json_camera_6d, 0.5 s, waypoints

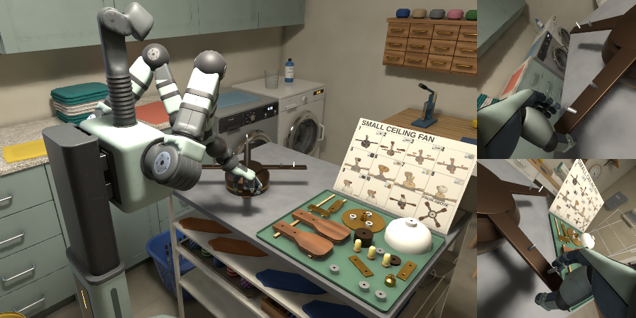R 27 115 1244, 2 91 42, 100 -1 -3, 51, tips 13 7 104, 20 71 105, 5 71 105, -8 34 55. L -180 22 1437, 1 91 41, -3 41 -91, 50, tips 13 -7 104, 17 -70 106, 3 -70 105, -10 -71 103. Base. Camera 712, -1 -91 -42
{"right": {"position": [0.027, 0.115, 1.244], "rotation": [0.024, -0.423, 0.906, 1.000, -0.007, -0.030], "gripper": 0.051, "thumb": [0.013, 0.007, 0.104], "index": [0.020, 0.071, 0.105], "middle": [0.005, 0.071, 0.105], "ring": [-0.008, 0.034, 0.055]}, "left": {"position": [-0.180, 0.022, 1.437], "rotation": [1.000, 0.002, -0.029, -0.028, 0.414, -0.910], "gripper": 0.050, "thumb": [0.013, -0.007, 0.104], "index": [0.017, -0.070, 0.106], "middle": [0.003, -0.070, 0.105], "ring": [-0.010, -0.071, 0.103]}, "base": [0.000, 0.000, 0.000]}

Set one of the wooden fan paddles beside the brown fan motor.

{"right": {"position": [0.025, 0.063, 1.219], "rotation": [0.024, -0.423, 0.906, 1.000, -0.006, -0.029], "gripper": 0.048, "thumb": [0.013, 0.009, 0.105], "index": [0.020, 0.070, 0.106], "middle": [0.006, 0.070, 0.105], "ring": [-0.008, 0.034, 0.055]}, "left": {"position": [-0.187, -0.033, 1.424], "rotation": [0.997, 0.020, -0.069, -0.071, 0.413, -0.908], "gripper": 0.048, "thumb": [0.013, -0.009, 0.104], "index": [0.018, -0.070, 0.105], "middle": [0.003, -0.070, 0.106], "ring": [-0.010, -0.071, 0.103]}, "base": [0.000, 0.000, 0.000]}
